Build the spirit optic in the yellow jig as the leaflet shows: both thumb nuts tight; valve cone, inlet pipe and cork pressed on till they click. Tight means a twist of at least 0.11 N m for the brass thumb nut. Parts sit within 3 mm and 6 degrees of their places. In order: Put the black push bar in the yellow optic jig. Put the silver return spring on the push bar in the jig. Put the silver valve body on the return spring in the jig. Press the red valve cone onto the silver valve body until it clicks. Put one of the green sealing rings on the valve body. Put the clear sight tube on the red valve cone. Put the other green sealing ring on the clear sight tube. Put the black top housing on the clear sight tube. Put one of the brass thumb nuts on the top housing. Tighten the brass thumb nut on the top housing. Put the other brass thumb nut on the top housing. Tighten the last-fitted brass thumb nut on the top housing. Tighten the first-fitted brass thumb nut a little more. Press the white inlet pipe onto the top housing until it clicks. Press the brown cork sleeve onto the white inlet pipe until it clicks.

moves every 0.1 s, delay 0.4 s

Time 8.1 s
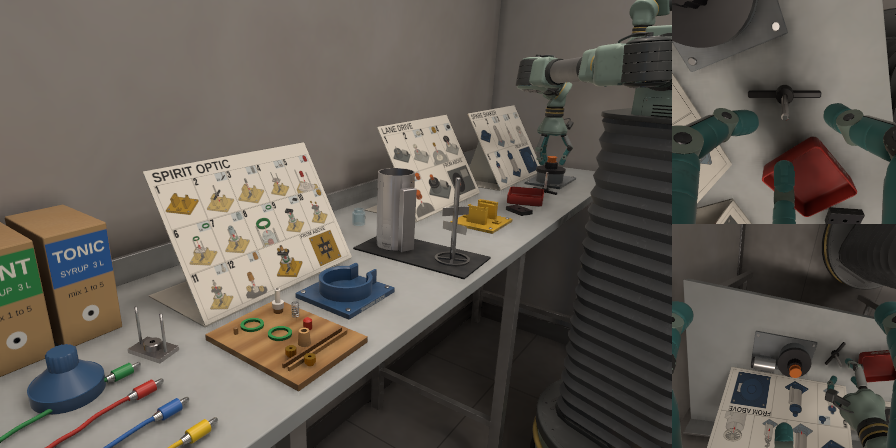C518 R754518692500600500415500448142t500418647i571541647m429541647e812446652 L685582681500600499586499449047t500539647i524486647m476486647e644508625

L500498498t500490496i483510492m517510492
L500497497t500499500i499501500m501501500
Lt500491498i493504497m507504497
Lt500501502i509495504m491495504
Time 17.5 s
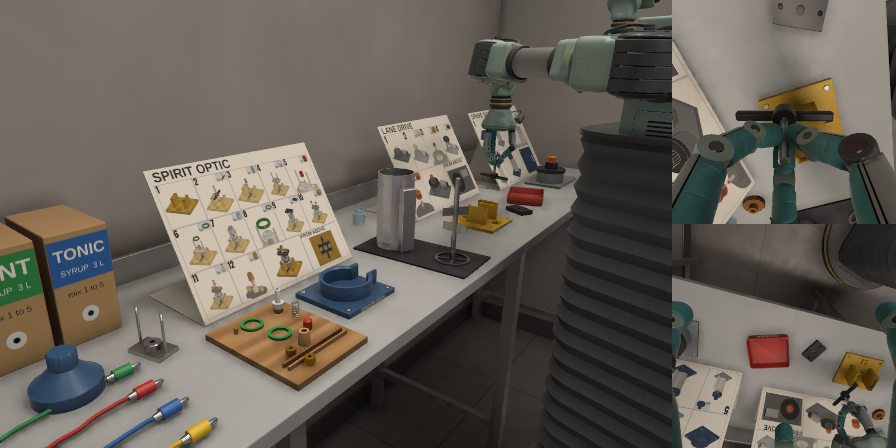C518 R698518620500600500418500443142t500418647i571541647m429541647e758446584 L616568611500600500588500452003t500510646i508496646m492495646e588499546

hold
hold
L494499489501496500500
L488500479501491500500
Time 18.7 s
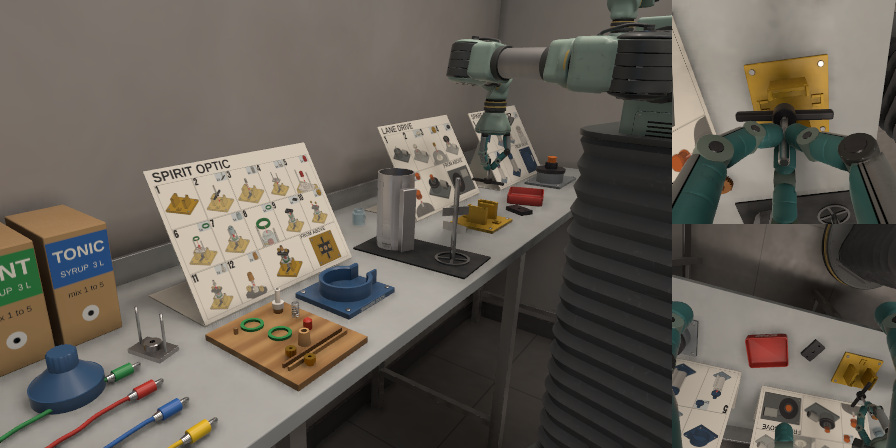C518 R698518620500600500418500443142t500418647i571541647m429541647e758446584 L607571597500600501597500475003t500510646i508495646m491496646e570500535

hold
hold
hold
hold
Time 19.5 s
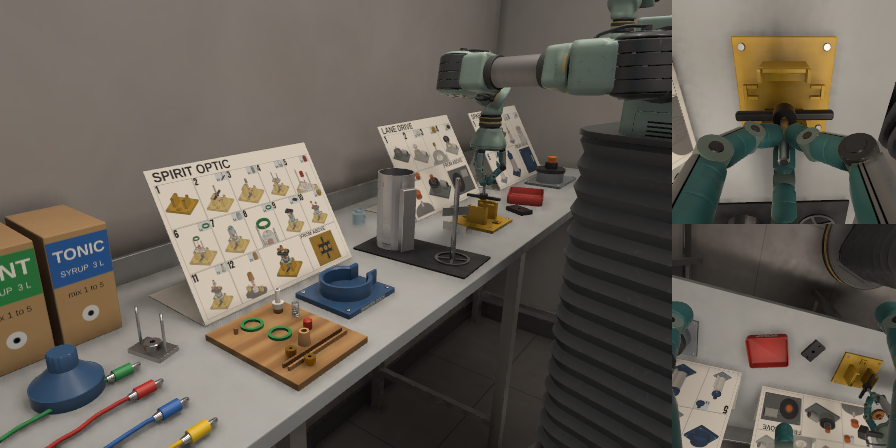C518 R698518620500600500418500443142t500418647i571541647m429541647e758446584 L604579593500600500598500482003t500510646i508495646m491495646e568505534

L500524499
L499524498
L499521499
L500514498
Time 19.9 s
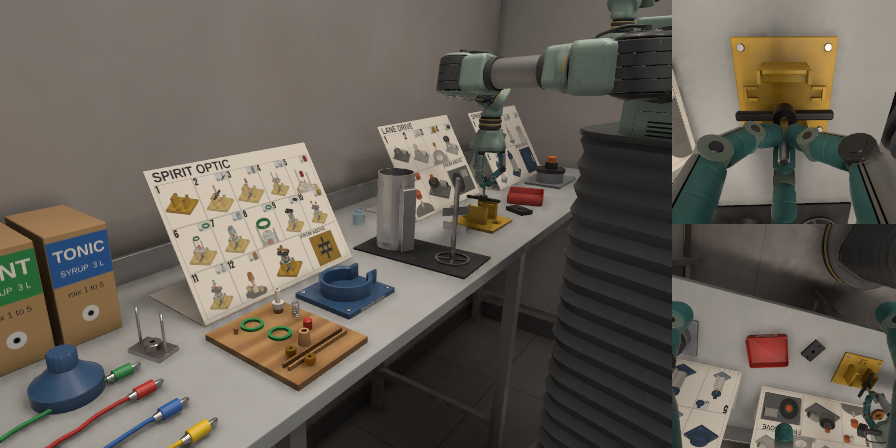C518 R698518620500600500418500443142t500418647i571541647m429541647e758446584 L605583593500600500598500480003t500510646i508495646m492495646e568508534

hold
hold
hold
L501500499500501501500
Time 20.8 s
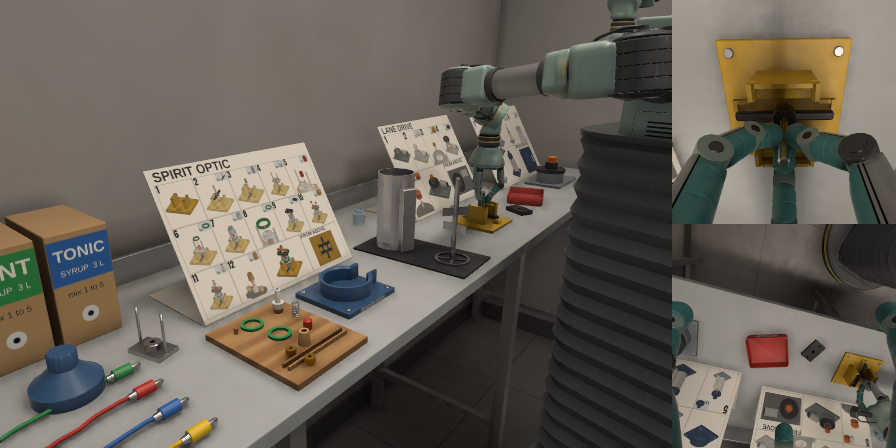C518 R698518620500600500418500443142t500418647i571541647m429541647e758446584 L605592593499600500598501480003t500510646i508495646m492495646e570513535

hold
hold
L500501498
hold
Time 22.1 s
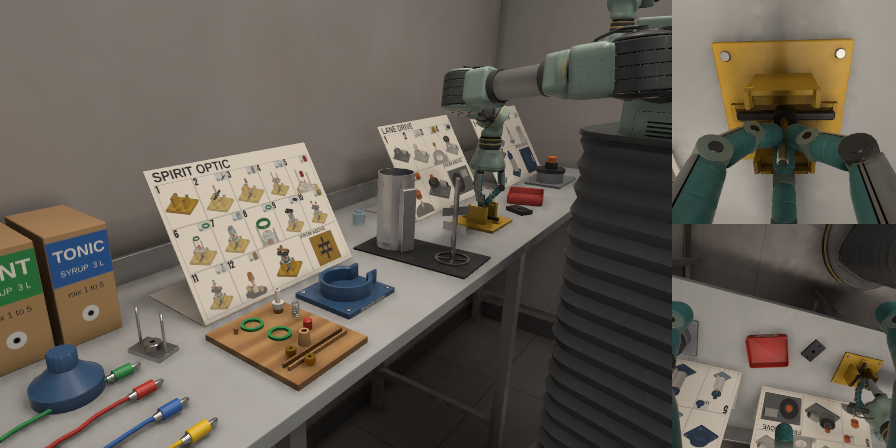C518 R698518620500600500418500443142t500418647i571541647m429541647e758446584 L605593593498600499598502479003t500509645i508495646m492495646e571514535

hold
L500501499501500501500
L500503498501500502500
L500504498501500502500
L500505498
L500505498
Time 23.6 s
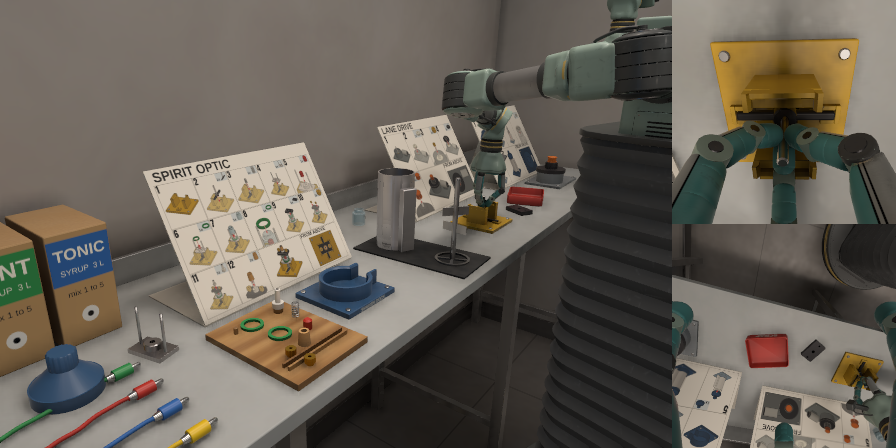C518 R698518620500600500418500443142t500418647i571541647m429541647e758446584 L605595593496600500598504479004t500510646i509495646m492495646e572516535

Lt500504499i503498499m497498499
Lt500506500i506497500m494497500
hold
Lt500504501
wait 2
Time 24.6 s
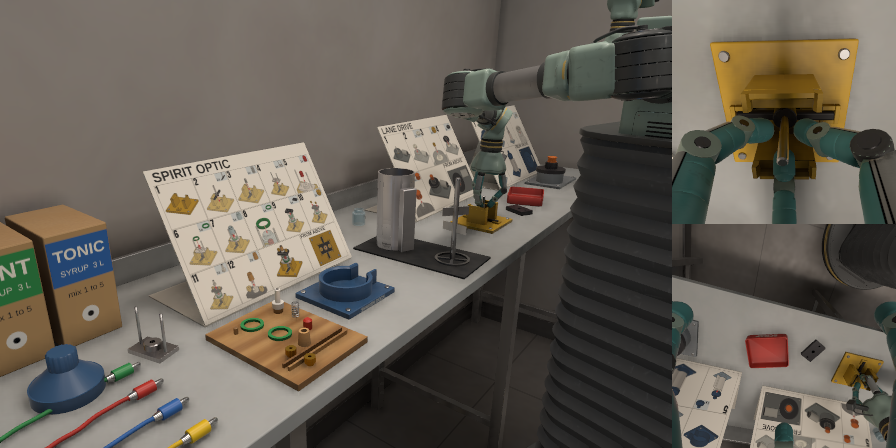C518 R698518620500600500418500443142t500418647i571541647m429541647e758446584 L605595593496600500598504479020t500518646i516491646m484491647e572516535

L497455495500499498500
L494450491500498499500
L487448483500494500500
L479448474500491500500
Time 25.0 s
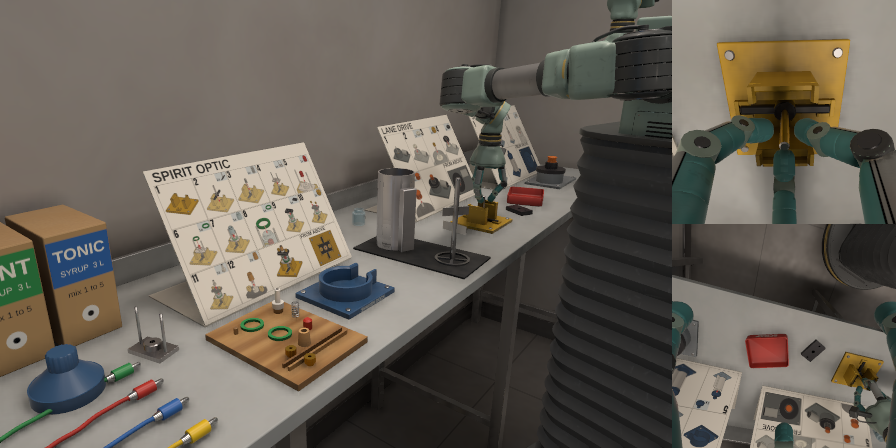C518 R698518620500600500418500443142t500418647i571541647m429541647e758446584 L605587593500600500598500479020t500518646i516491646m484491647e569511534

L471450464500487500500
L464454456499485500500
L459459451499483500500e463479453
L456463448499482500500
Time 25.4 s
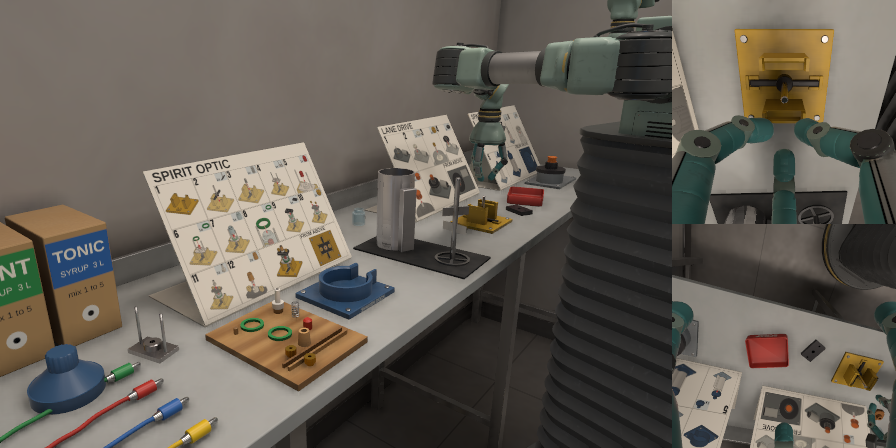C518 R698518620500600500418500443142t500418647i571541647m429541647e758446584 L601570589500600501599500485020t500518646i516491646m484491647e563499530

L455467446500481500500
L454472445500480500500
L453476444499480500500
L452480443499480500500
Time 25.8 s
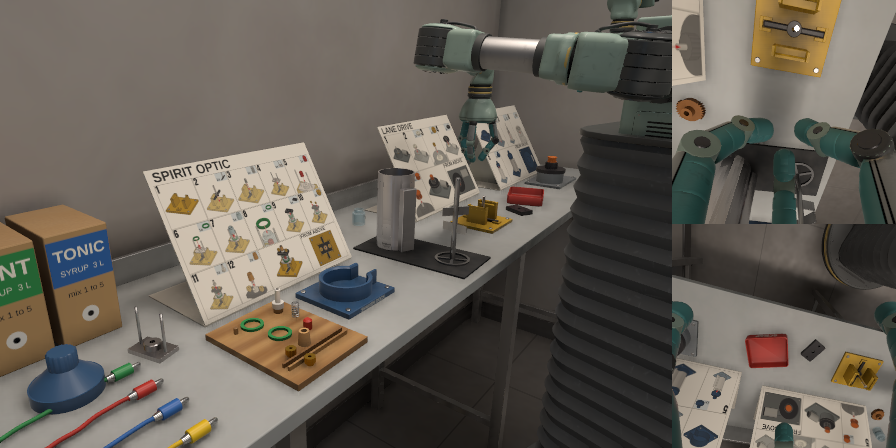C518 R698518620500600500418500443142t500418647i571541647m429541647e758446584 L587555573500600501600500505020t500518646i516491646m484491647e549490513

L452484442499480500500
L451488441500479500500
L451491441500479500500
L451494441499479500500
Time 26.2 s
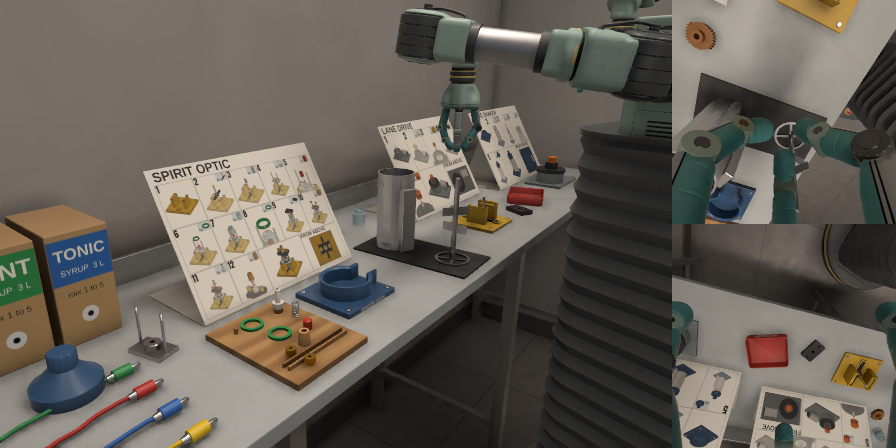C518 R698518620500600500418500443142t500418647i571541647m429541647e758446584 L571546554500600501596500529020t500518646i516491646m484491647e539486491

L451496442499479500500
L451498442499479500500
L451500442500479500500
L451503441500479500500
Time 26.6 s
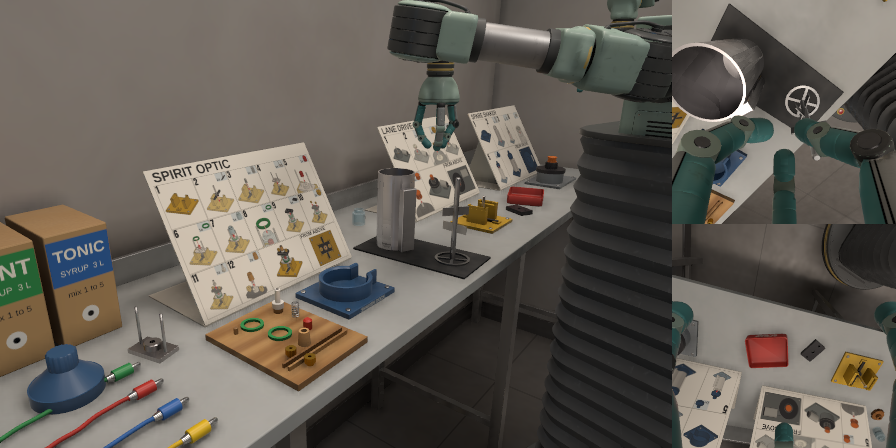C518 R698518620500600500418500443142t500418647i571541647m429541647e758446584 L553543534500600501585500552020t500518646i516491646m484491647e534486465

L452505441499479500500
L451507442499479501500
L452510442499479501500
L452512443500479501500
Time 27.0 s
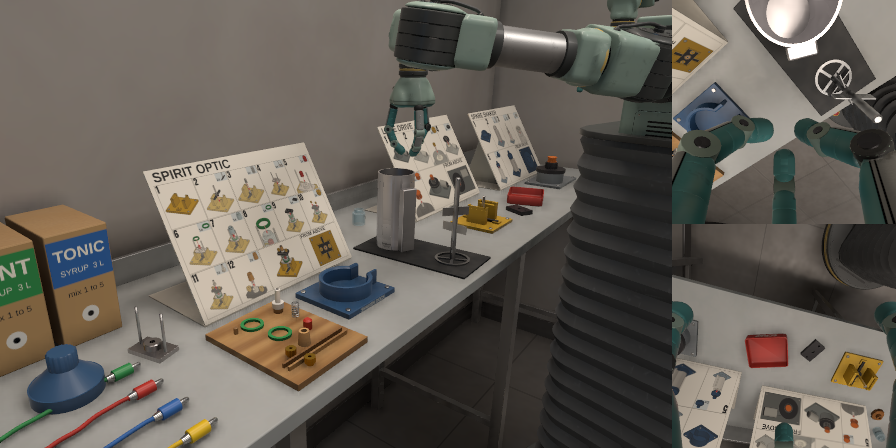C518 R698518620500600500418500443142t500418647i571541647m429541647e758446584 L533543511500600501567499574020t500518646i516491646m484491647e536490443

L453516443500480500500
L454519444500480500500
L455524445499480500500
L456529447499481501500
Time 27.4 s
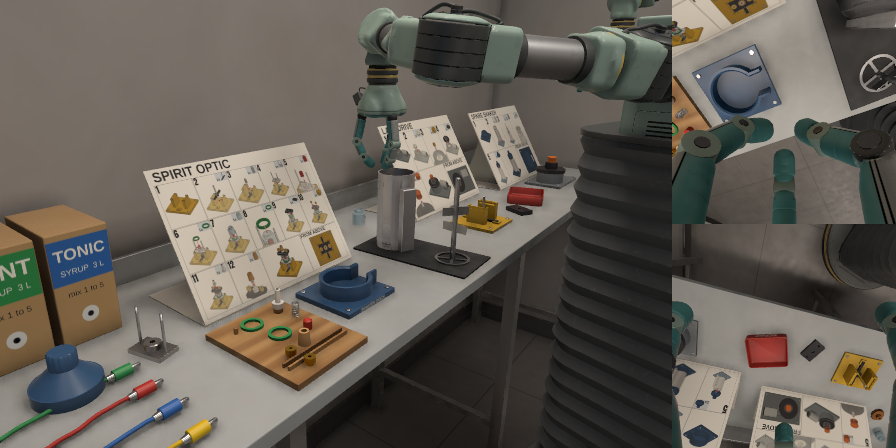C518 R698518620500600500418500443142t500418647i571541647m429541647e758446584 L518547493500600501548499587020t500518646i516491646m484491647e541495427

L459536449499482501500
L461541452500483501500
L464545455500484501500
L466546459500485501500
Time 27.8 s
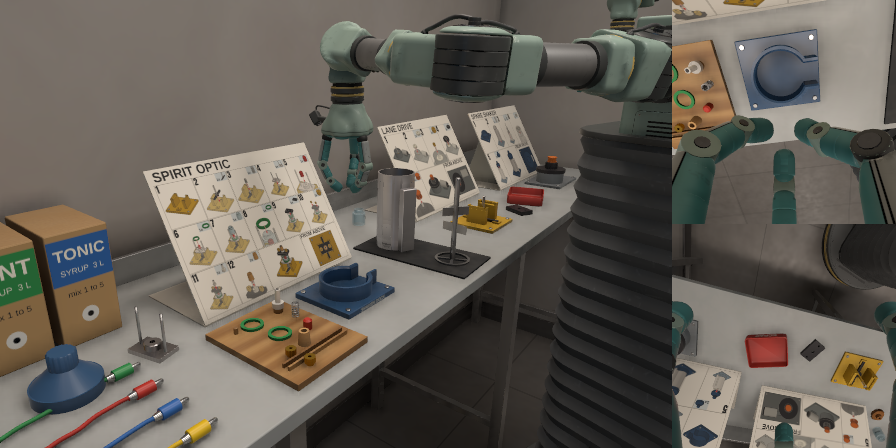C518 R698518620500600500418500443142t500418647i571541647m429541647e758446584 L501555474501600500526499597020t500518646i516491646m484491647e544499419

L473547466500488501500
L480547476500491502500
L488544485
L495537492500497501500
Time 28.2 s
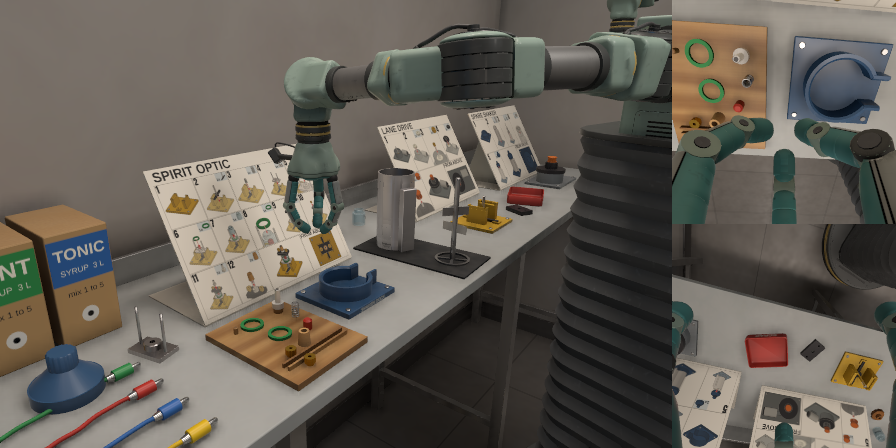C518 R698518619500600500418500443142t500418647i571541647m429541647e758446584 L486573457501600500504500600020t500518646i516491646m484491647e544501419

L499526497
L501513499
hold
hold
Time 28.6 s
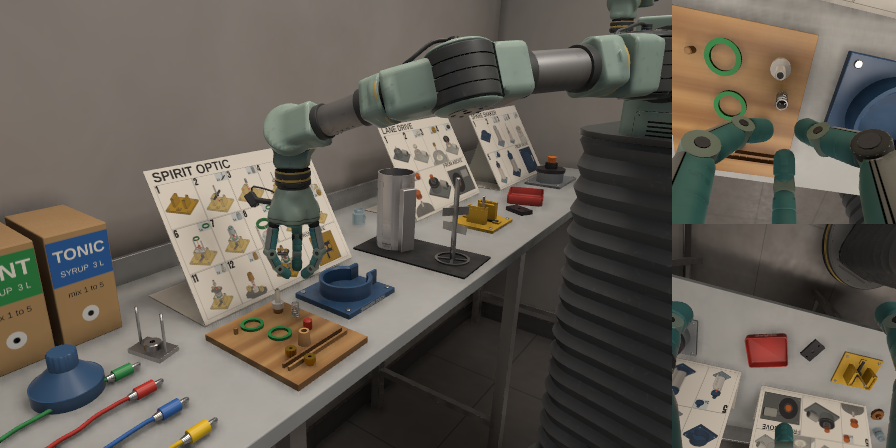C518 R698518620500600500418500443142t500418647i571541647m429541647e758446584 L481587451500600500498500600020t500518646i516491646m484491647e542503424

hold
hold
hold
L502498502
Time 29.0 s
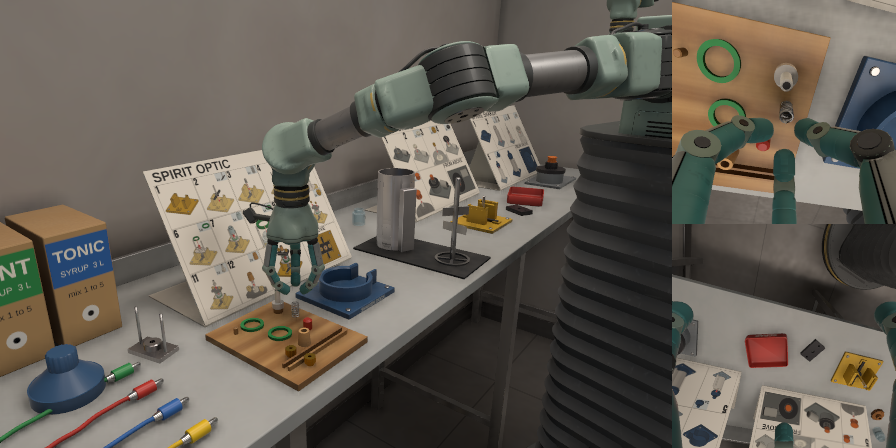C518 R698518619500600500418500443142t500418647i571541647m429541647e758446584 L481591451500600500497500600020t500518646i516491646m484491647e541505425

L503498502
hold
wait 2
L500508500t500503500i503498500m497498500
L499518500
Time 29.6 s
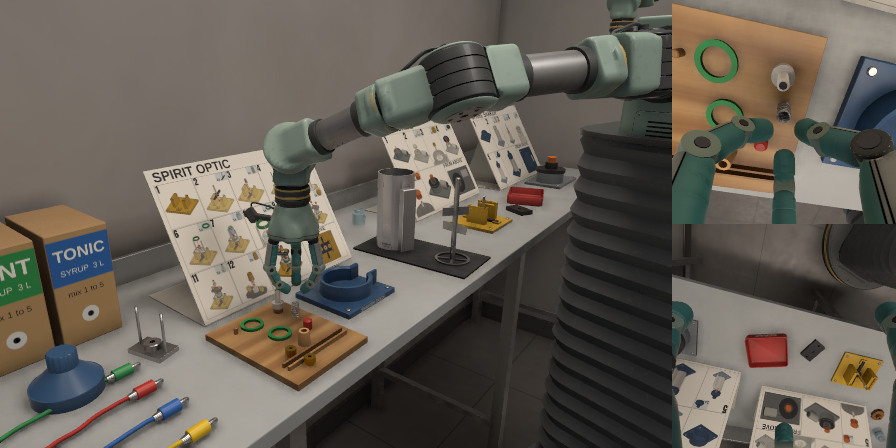C518 R698518620500600500418500443142t500418647i571541647m429541647e758446584 L482591452500600500497500600020t500518646i516491646m484491647e541504425

L499525500t500503500
L500524500
L501516500
hold
hold
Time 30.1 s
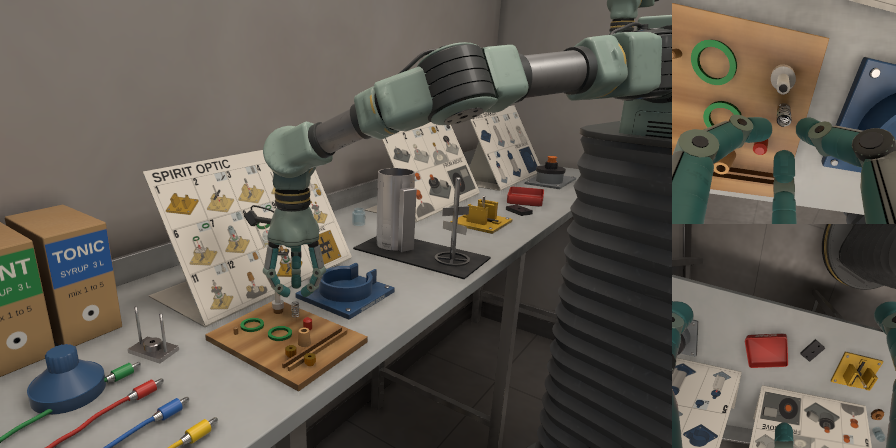C518 R698518620500600500418500443142t500418647i571541647m429541647e758446584 L481596452500600500497500600026t500521646i518489646m482490647e540507428

hold
hold
Lt500496500i497502500m504502500
L501499500t500495500i496502500
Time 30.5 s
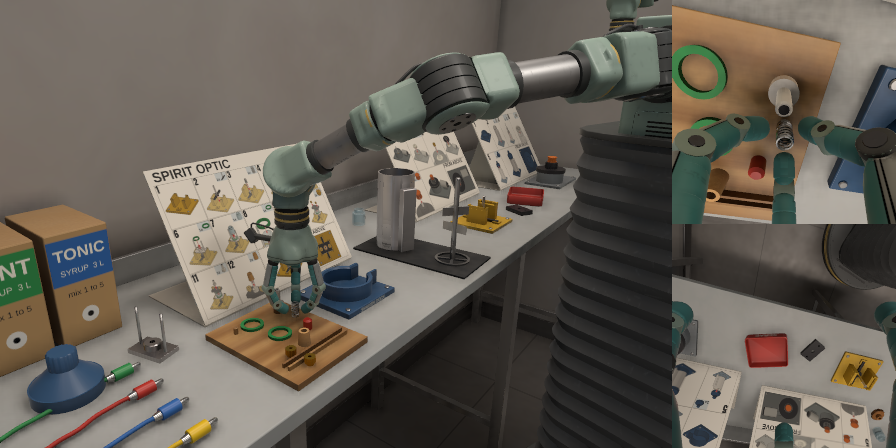C518 R698518620500600500418500443142t500418647i571541647m429541647e758446584 L481601452500600500497500600027t500522646i519489647m481489647e540508430

Li496502500m504502500
Lt500495500i496503500m505503500
Lt500495500i496503500
Lt500495500i496503500m505503500
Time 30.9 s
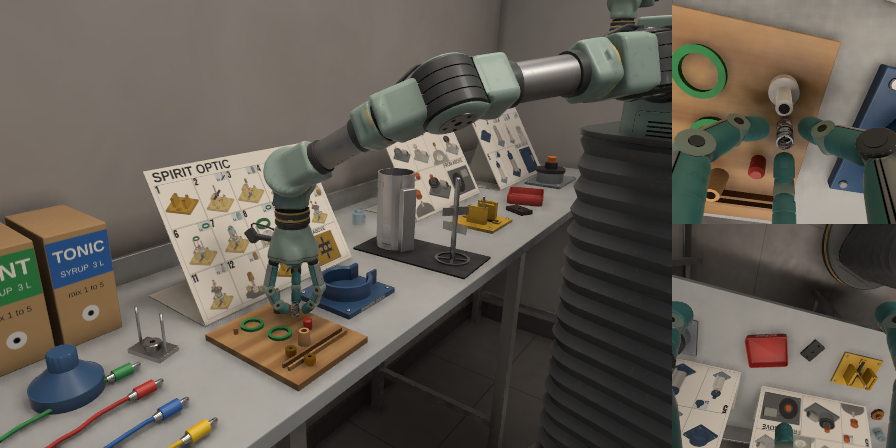C518 R698518620500600500418500443142t500418647i571541647m429541647e758446584 L481601452500600500497500600022t500519647i517490647m483490647e540508430

Lt500495500i495502500m505503500
Lt500498499i497501498m503502498
Lt500495497i493504496m507504496
Lt500492495i489506493m511506493
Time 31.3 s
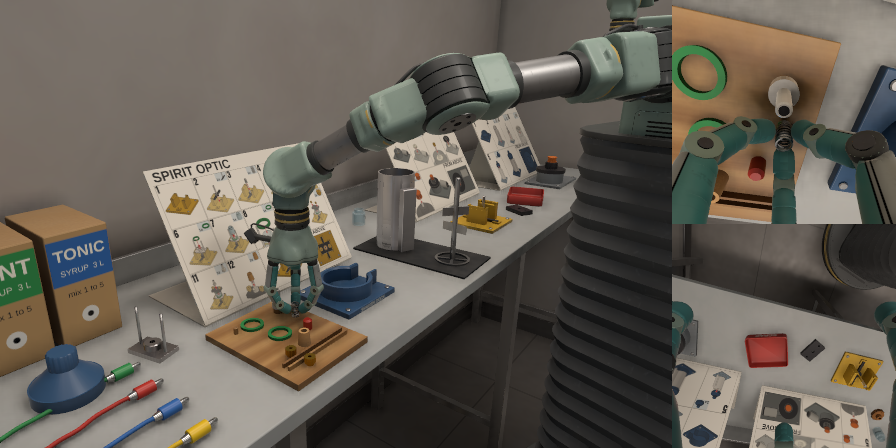C518 R698518620500600500418500443142t500418647i571541647m429541647e758446584 L481601452500600500497500600013t500514647i513493647m487493647e540509430

L501497500m511506493
L501493500i489506494
L501487500
L502476500
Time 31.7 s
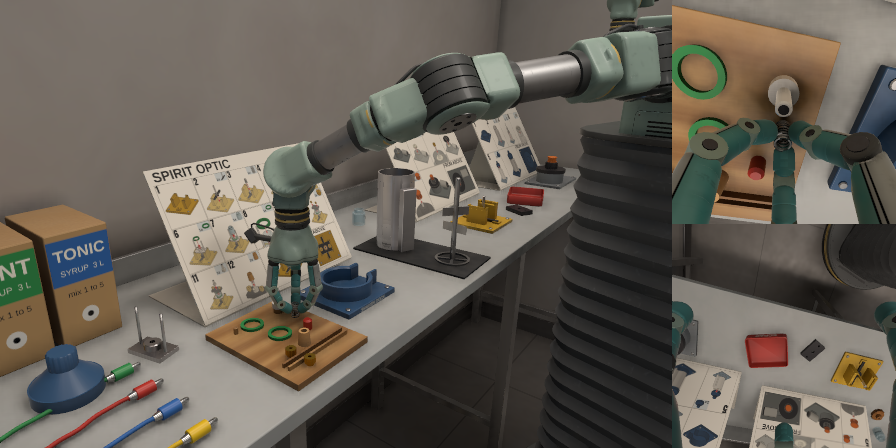C518 R698518620500600500418500443142t500418647i571541647m429541647e758446584 L481601452500600500497500600010t500512646i512493646m488494647e540509430

L502468500
L502466499
L502470499
L501479499
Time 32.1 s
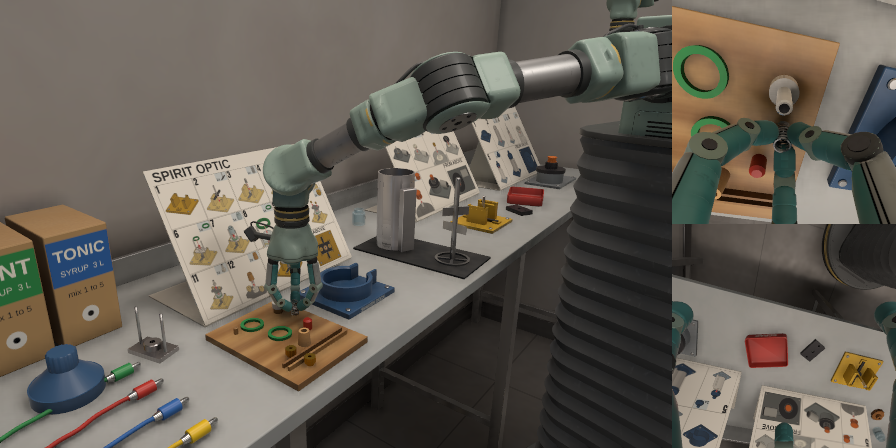C518 R698518620500600500418500443142t500418647i571541647m429541647e758446584 L481599452500600500497500600010t500512646i512493646m489494646e540507429

hold
L501496500m511504495
hold
hold
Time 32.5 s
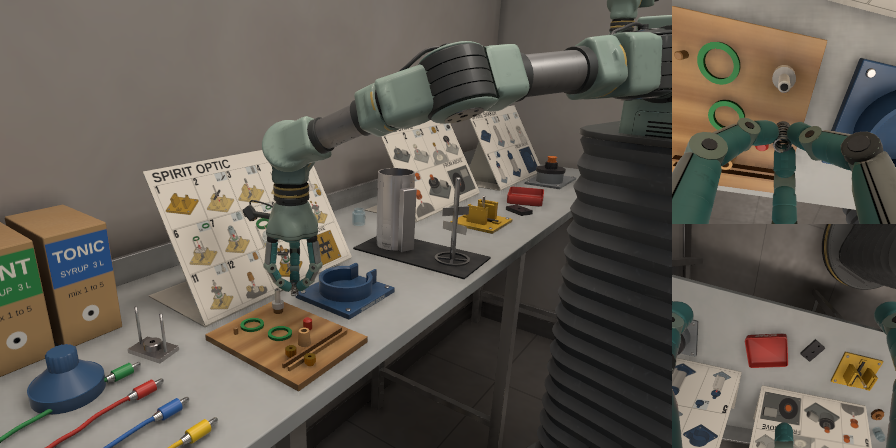C518 R698518619500600500418500443142t500418647i571541647m429541647e758446584 L481588452500600501497499600010t500512646i512493646m489494646e542504425

hold
hold
L502498499
hold
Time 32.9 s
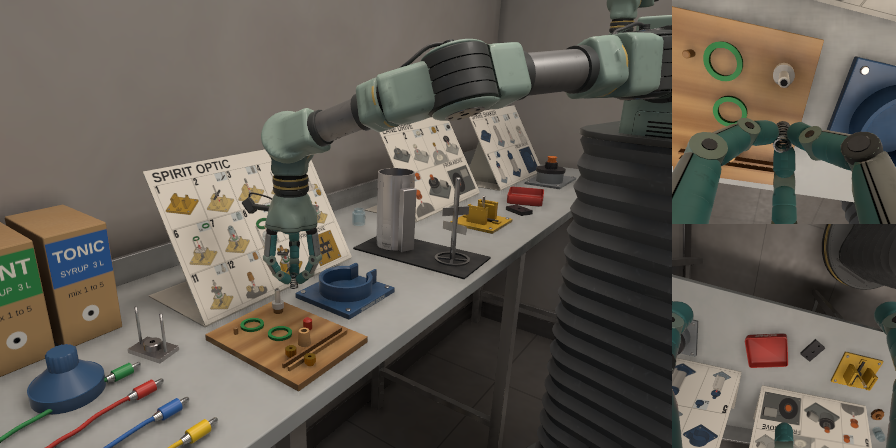C518 R698518620500600500418500443142t500418647i571541647m429541647e758446584 L481587452500600500497500600010t500512646i512493646m489493646e542504425

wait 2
L503488501
L505477503
L512464512
L520459522499501500500
L532462535499502500500
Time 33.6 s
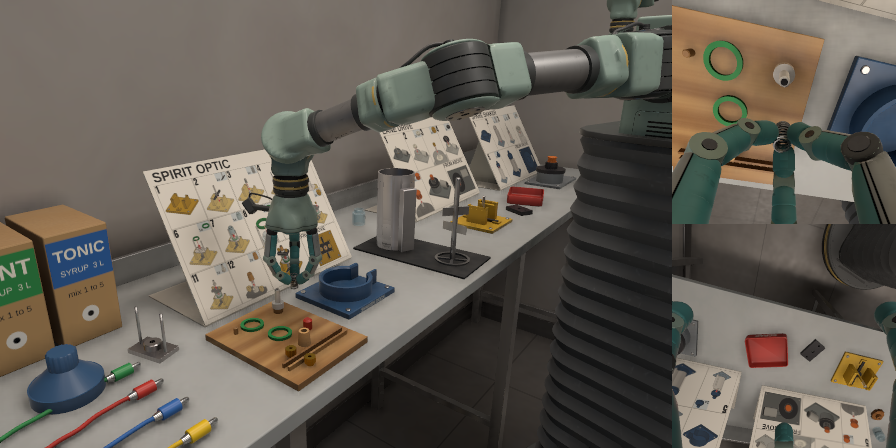C518 R698518620500600500418500443142t500418647i571541647m429541647e758446584 L481586452500600500497500600010t500512646i512493646m489493646e542503424

L541468546
L547474552500502500500
L549476555500503500500
L550477556
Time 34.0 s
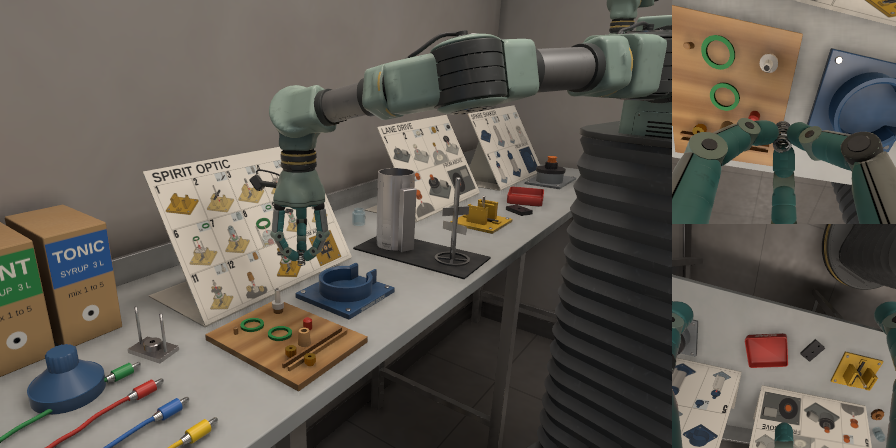C518 R698518619500600500418500443142t500418647i571541647m429541647e758446584 L487574458500600500498500600010t500512646i512493646m489493646e544501419

L550477557500503500500
L551477556
Re499500501 L550477556501502499500e486490531
L550477555501502499500
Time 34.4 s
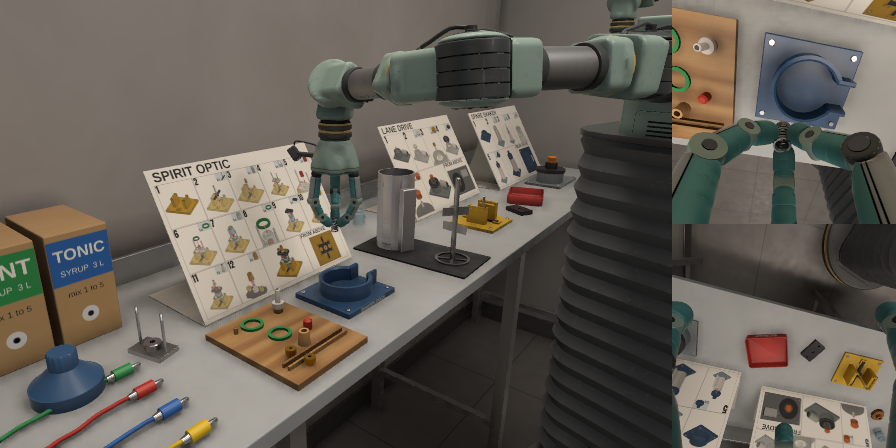C518 R698518620500600500418500443142t500418647i571541647m429541647e758446584 L503566477499600500501500600010t500512646i512493646m489493646e544500420

L550477555500503499500
L551478555500503499500
L550478556
L550480556500502500500
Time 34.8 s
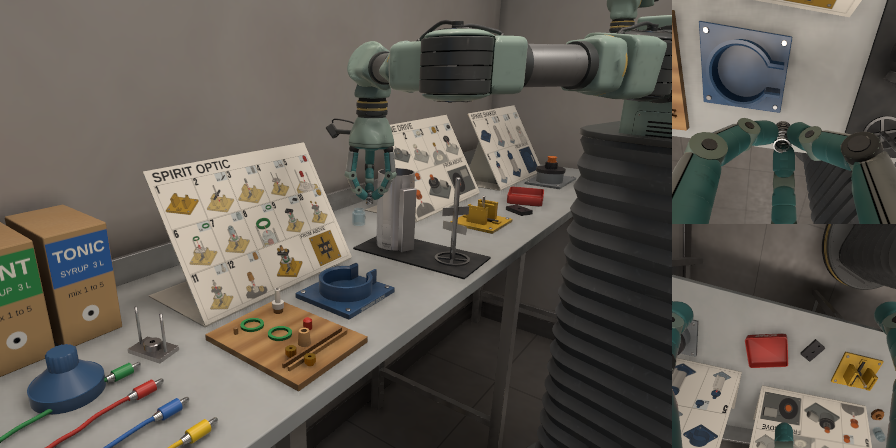C518 R698518620500600500418500443142t500418647i571541647m429541647e758446584 L521558497499600500504500600010t500512646i512493646m489493646e540497429

L551481556500502500500
L551484556500503499500
L551486557501503499500
L551490557t500494497i489507494m512504494e505490572
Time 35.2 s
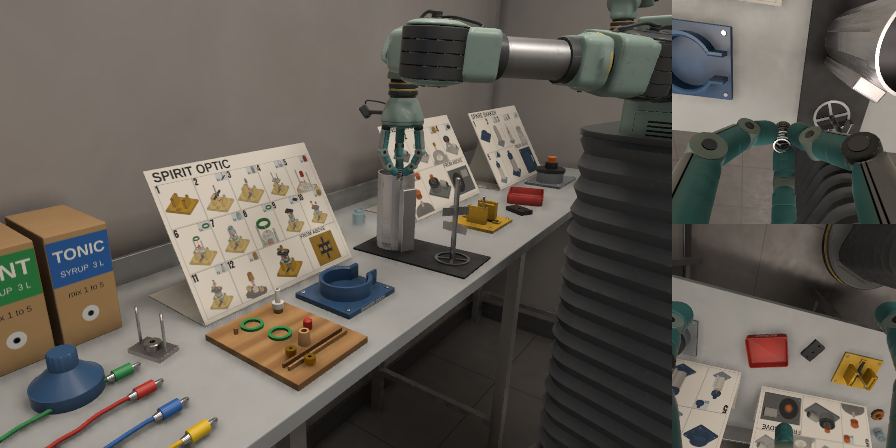C518 R698518620500600500418500443142t500418647i571541647m429541647e758446584 L538551517499600500507500600010t500512646i512493646m489493646e535493447

L552493557501502500500e510492574
L552497557500503500500
L551502557
L551509556501503500500
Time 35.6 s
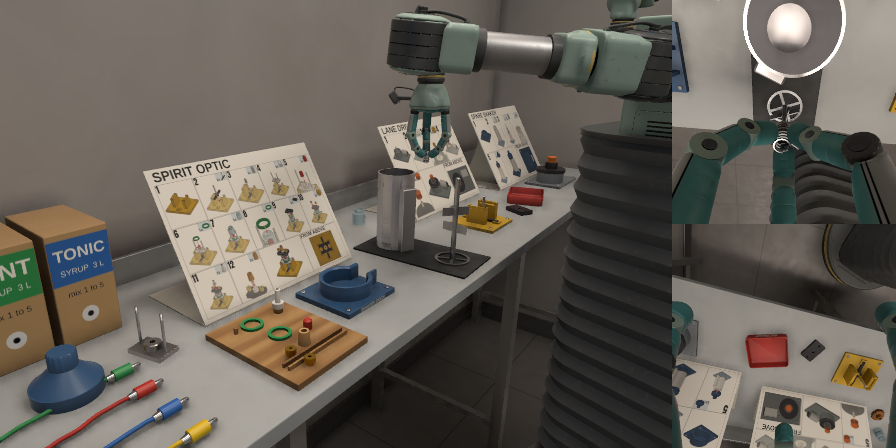C518 R698518620500600500418500443142t500418647i571541647m429541647e758446584 L556546537500600500510500600010t500512646i512493646m489493646e534490471

L550515555501502500500
L548522554501503500500
L546529552
L545533550501502500500
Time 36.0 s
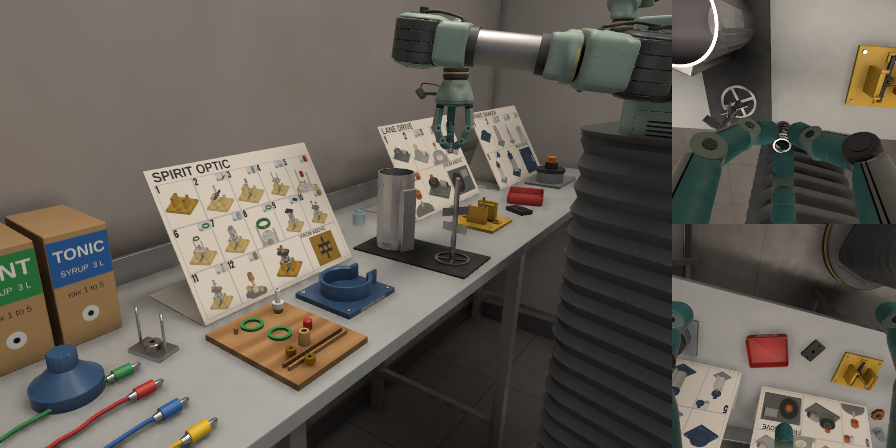C518 R698518620500600500418500443142t500418647i571541647m429541647e758446584 L574547558500600499513501599010t500512646i512494646m489493646e541489496

L544535549501502500500
L539537543501502500500
L533539536501502500500
L523540525
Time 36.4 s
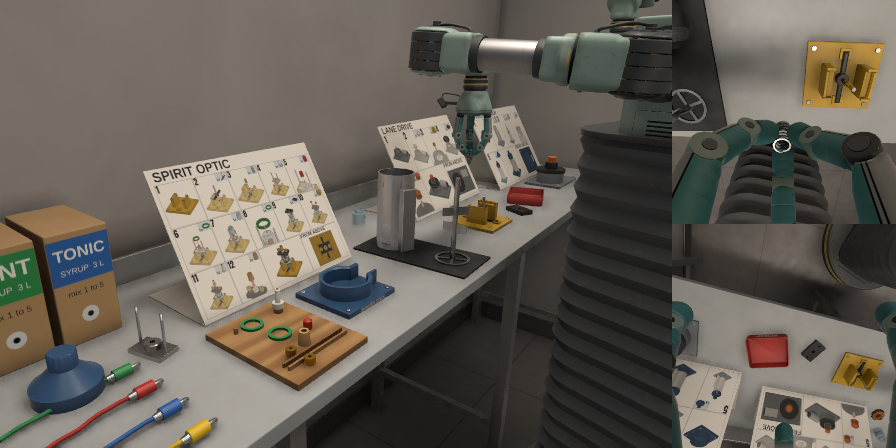C518 R698518620500600500418500443142t500418647i571541647m429541647e758446584 L593558579499600499516501599010t500512646i512494646m489493646e553495518

L515539515i488505494m511506494
L507535507
L503529502
L500518500
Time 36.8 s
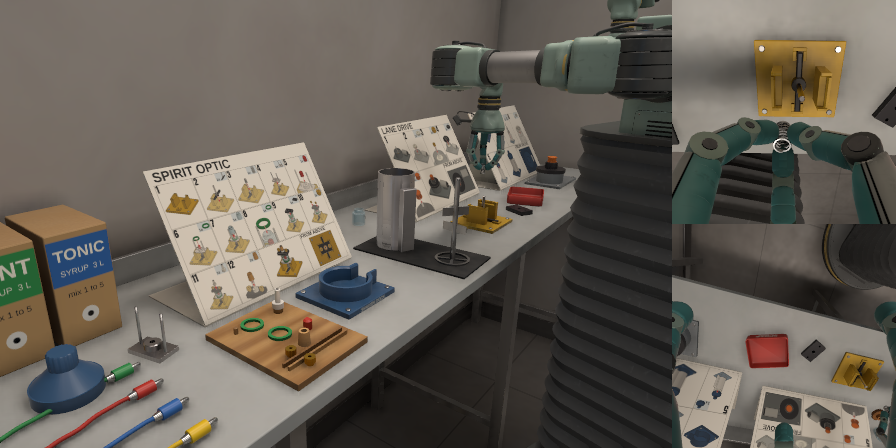C518 R698518620500600500418500443142t500418647i571541647m429541647e758446584 L604570591499600499518501598010t500512646i512494646m489493646e566504532

hold
hold
hold
hold
